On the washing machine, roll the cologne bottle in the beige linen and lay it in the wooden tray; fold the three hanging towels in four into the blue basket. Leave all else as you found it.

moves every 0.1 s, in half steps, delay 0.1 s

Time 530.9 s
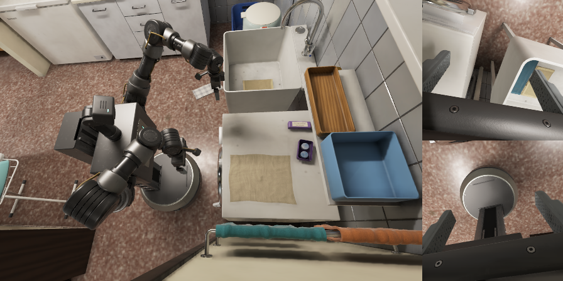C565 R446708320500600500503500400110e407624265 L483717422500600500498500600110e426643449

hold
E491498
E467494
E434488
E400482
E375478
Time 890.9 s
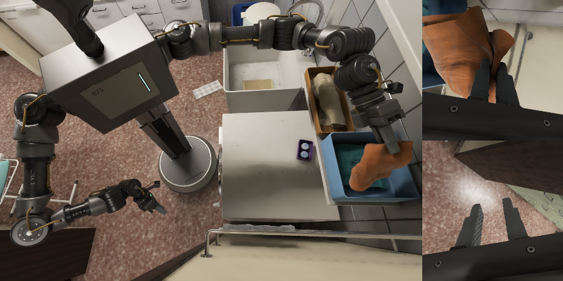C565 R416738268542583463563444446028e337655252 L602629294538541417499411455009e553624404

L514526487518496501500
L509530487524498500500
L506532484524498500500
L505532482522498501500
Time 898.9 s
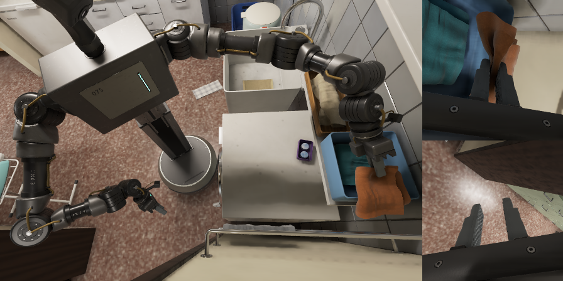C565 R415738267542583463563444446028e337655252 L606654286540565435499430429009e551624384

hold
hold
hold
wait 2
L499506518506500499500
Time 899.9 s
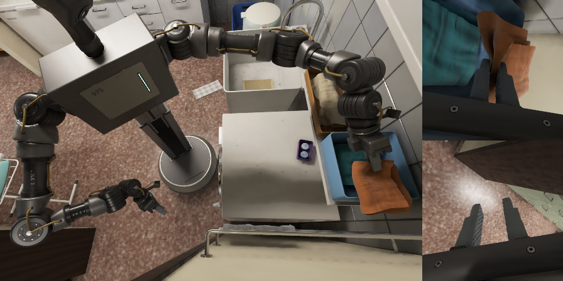C565 R415738268542583463563444446028e337655252 L607656292540569440499435424009e551624386

L500510538515500500500
L499510536515500500500
L501510535515500500500
L500508533513500500500
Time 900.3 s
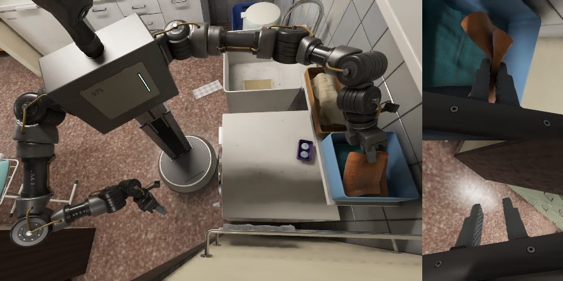C565 R415738267542583463563444446028e337655252 L607658300540575447499443418009e552622388

L501508530513500500500
L500508524515500500500
L499510518517500499500
L499514512518500501500
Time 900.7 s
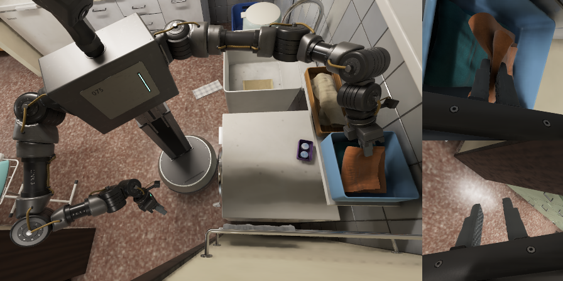C565 R416738268542583463563444446028e337655252 L607660305540579454499450413009e552621389

L499516507518500501500
L499512503513500500500
hold
hold
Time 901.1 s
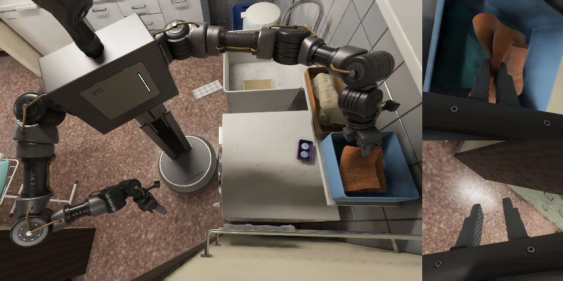C565 R415738267542583463563444446028e337655252 L607663306540583462499459409009e551619384

hold
hold
hold
L501506502506500499500
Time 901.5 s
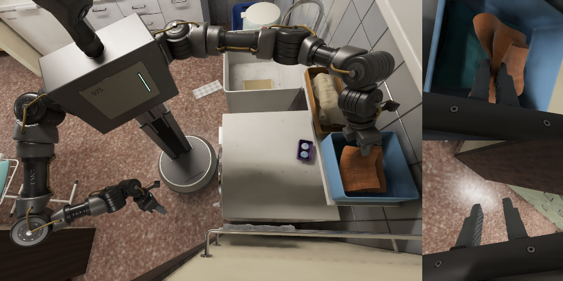C565 R415738268542583463563444446028e337655252 L607663306540583462499459409009e551619384

L499512503513500499500
L498520505520500500500
L498524505522500499500
L500524504522500499500
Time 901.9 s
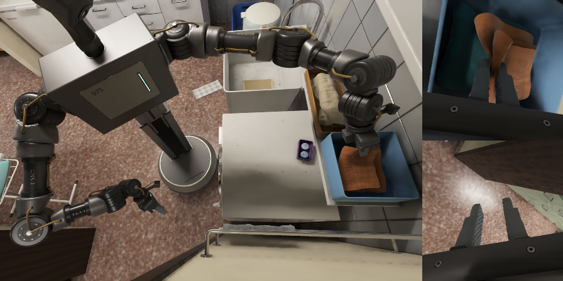C565 R415738268542583463563444446028e337655252 L607666307540586469498467406009e550618380

L500520504517500499500
L500510504
L499504503504500500500
hold
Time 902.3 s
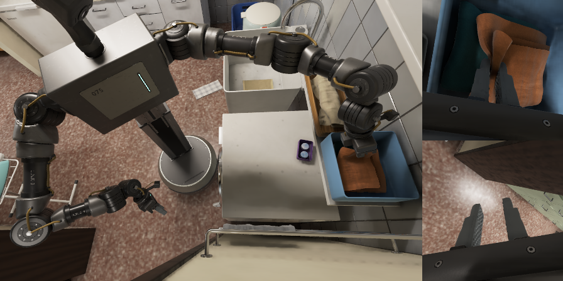C565 R415738267542583463563444446028e337655252 L607669307541588477498475403009e548617374

hold
hold
L501500502500500500510
L500500504500500500521
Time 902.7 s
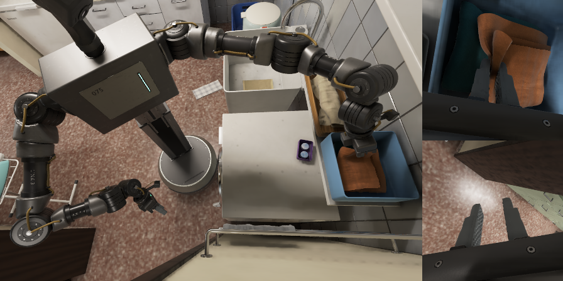C565 R415738267542583463563444446028e337655252 L607669308540589477498476403009e548617374

L501500506
L501498506500500500509
L501496506
L498492505
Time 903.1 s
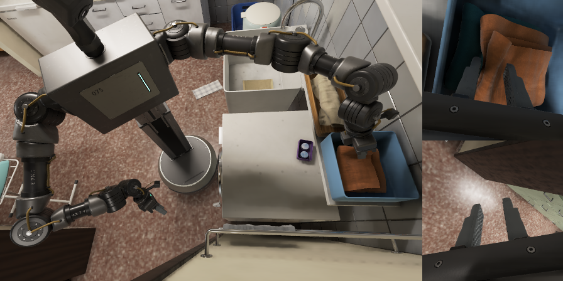C565 R415738268542583463563444446028e337655252 L607669309540589477498476403032e548617375

L497488503497500499500
L499484503496500500500
L500478504494500501500
L499472507492500502500e507482521
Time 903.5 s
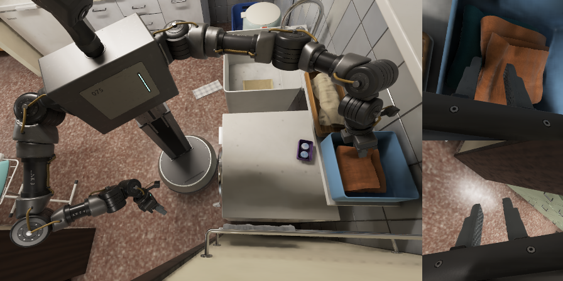C565 R415738267542583463563444446028e337655252 L607667309540588475498474403032e549616377

L496466506489500501500e508480532
L495462504488500499500e509476533
L495462503487500500500e507482534
L494462501485500500503e506482537
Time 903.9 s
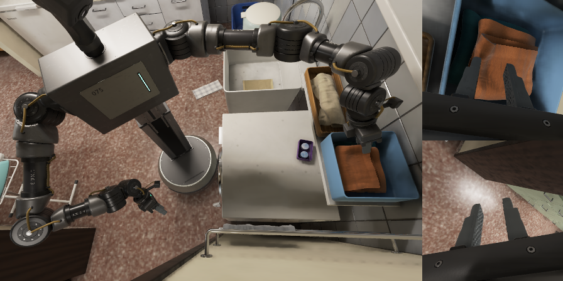C565 R416738267542583463563444446028e337655252 L606660310541586470498467405032e550613382

L490466498485500500500e506484537
L487464491485500500500e503482531
L482466484484500499500
L479466479482500499503
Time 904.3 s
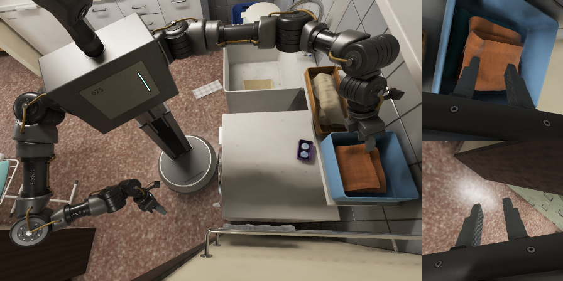C565 R415738267542583463563444446028e336655252 L604653309541583461498458409035e551610388

L478468475482500499500
L479474474484500499500
L485480481487498500500
L488488488491498500500
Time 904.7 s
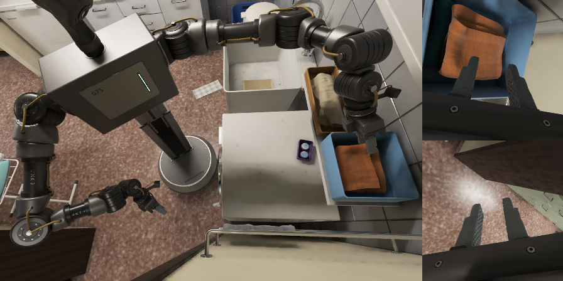C565 R415738267542583463563444446028e337655252 L600648305541577452498448415038e552610392

L493492494
L497496497497502499503
hold
L500500500500500500500
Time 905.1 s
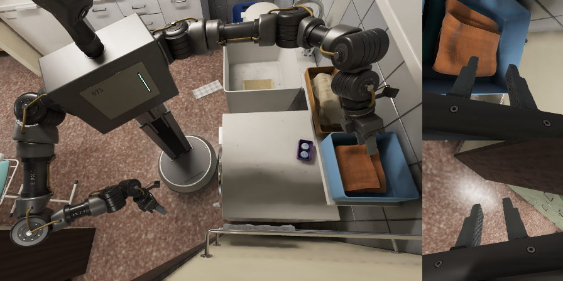C565 R415738267542583463563444446028e337655252 L599646304542576450498445416041e552610393

hold
hold
hold
R509498500499500498503 L488500499498500501500
R522496501497500495500 L476500496496502502500
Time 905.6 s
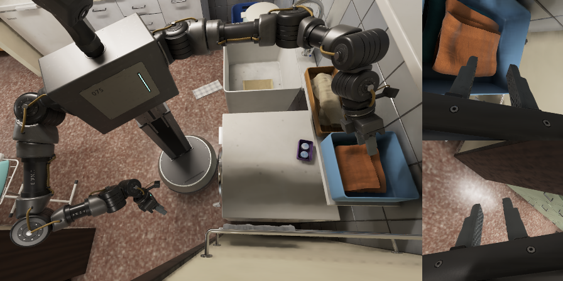C565 R415738267542583463563444446028e337655252 L599646304542576450499445416041e552610393

R536492501497500493500 L457500493492502502500
R544490500498500490500 L441500492488502503500
R550488499497500488500 L423502491485502505500
R550488499496500486500 L414502489483504506503
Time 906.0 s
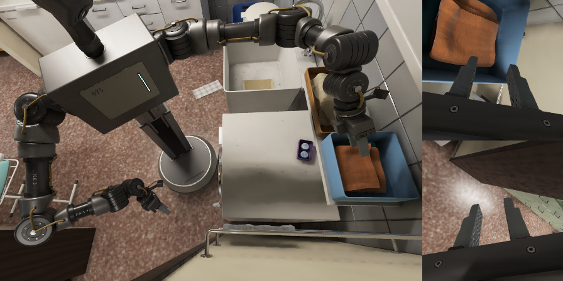C565 R421737267546580462560441447031e339657252 L592646302541574446499442419041e552612396

R551484501496500486500e527504501 L410502486483504506500
R555482499494500487503 L409502485483506506500
R558480497494500487500 L416504484483506506500
R561480498493500485504 L424506482481506507500e501512522
